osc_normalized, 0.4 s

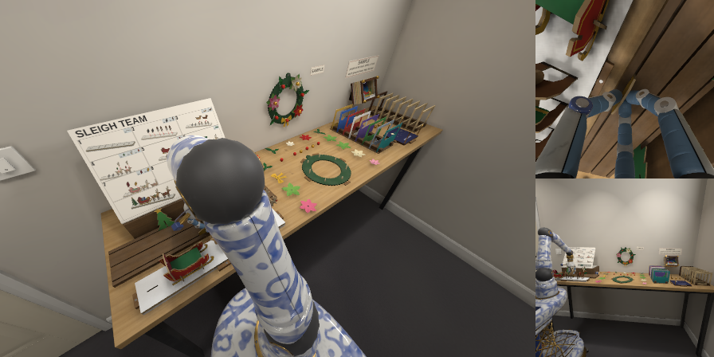R 445 25 40, 0 0 -100, 100 -5 0, 5, tips 0 -13 147, 9 5 146, -6 4 148. Base. Head -38 42. Camera 6 100 613, 59 -46 -67, -61 -79 0

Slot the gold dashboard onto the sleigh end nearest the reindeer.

[-0.024, 0.014, 0.222, 0.000, 0.000, 0.241, 1.00, 0.000, 0.050, -0.024, -0.066, -0.038, -0.036, 0.047, -0.023, -0.038, 0.000, 0.000, 0.000, 0.000, 0.000]
